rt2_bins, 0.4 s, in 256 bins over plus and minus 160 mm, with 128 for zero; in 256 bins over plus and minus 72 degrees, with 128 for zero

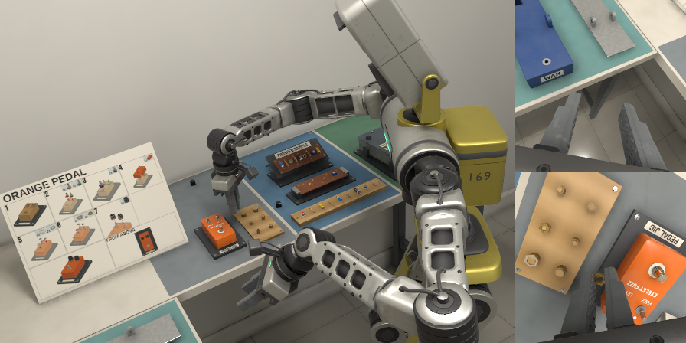R 513 -142 87, 0 0 -100, 32 95 0, 10. L 438 277 162, 73 -10 -68, -14 -99 0, 39. Base. Camera 255 1098 982, 12 -84 -53, -99 -6 -14

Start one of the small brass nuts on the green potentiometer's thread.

0 163 126 140 128 128 164 237 128 128 128 128 128 128 164 128 128 128
